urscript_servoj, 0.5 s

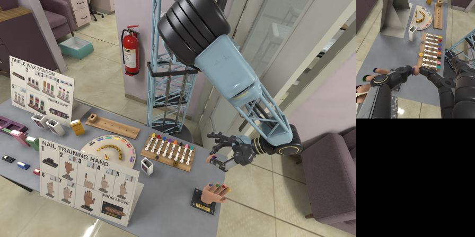R joints 31 74 55 106 103 -91 93, 591 -44 263, -32 -53 -79, -88 47 4, 14, tips 0 -19 175, 30 95 176, 0 18 177, -30 99 175. Torso joints 800. Base. Camera 819 -395 884, -57 33 -76, 33 93 15
servoj([0.5472, 1.2924, 0.9655, 1.8510, 1.7990, -1.5856, 1.6212])
rq_move(232)
set_thumb([0.000, -0.019, 0.175])
set_index([0.030, 0.095, 0.176])
set_middle([0.000, 0.018, 0.177])
set_ring([-0.030, 0.099, 0.175])
set_torso([0.800])
set_base([0.000, 0.000, 0.0000])

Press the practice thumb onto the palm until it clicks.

servoj([0.3737, 1.3864, 0.9645, 1.4889, 1.8148, -1.6505, 1.4751])
rq_move(255)
set_thumb([0.000, 0.000, 0.167])
set_middle([0.000, -0.012, 0.163])
set_base([0.000, 0.000, 0.0003])
